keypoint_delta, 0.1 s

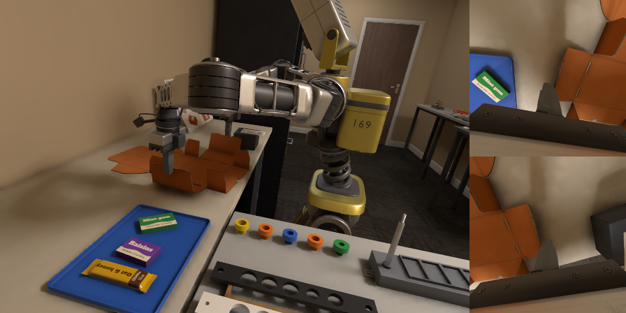R -1 327 1146, -1 100 -2, 37 2 93, 0. L -165 328 736, 1 100 3, 37 -3 93, 0. Base. Camera 1277, 3 34 94, 100 -9 0

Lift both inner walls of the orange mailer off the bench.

R487476469495498483495501482 L512475532508498520505502511 B500500500
